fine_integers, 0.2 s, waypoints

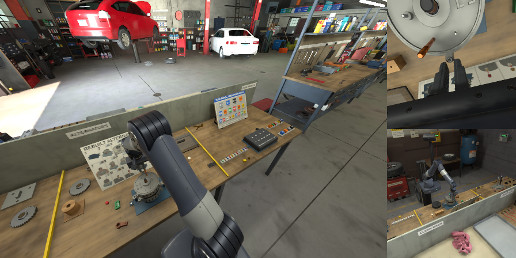R 558 153 148, 0 0 -100, -2 100 0, 12. Base. Camera 15 112 821, 67 -39 -63, -50 -87 0
55779,15273,14792,272,-31402,-9,1187,0,0,0

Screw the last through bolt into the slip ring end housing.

55079,16065,14674,257,-31394,48,1187,32,-33,-16
